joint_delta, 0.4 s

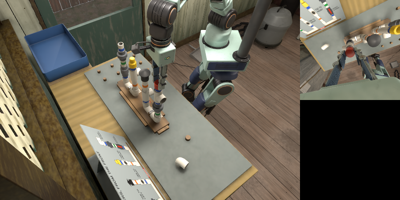R joints -43 28 17 73 -9 79 32, 351 444 324, 2 1 -100, 47 -88 0, 33. Torso joints 415. Base. Camera 362 1001 926, 3 -61 -79, -100 -3 -1

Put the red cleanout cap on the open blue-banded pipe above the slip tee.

R500504500492502511498525 B500500500
